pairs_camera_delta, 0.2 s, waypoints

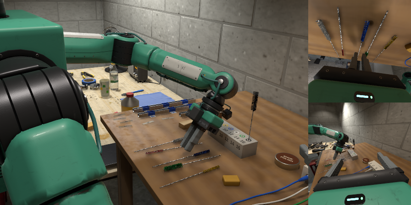R 338 85 530, 2 -31 95, 99 -10 -6, 110. L 97 128 861, -52 85 7, 43 33 -84, 14. Camera 488, 1 -93 -38

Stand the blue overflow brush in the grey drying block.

R: position x=+0 y=+0 z=+0 rotation rx=+0.0 ry=+0.0 rz=-0.1 | L: position x=+0 y=+4 z=+2 rotation rx=+0.2 ry=+0.1 rz=-0.2
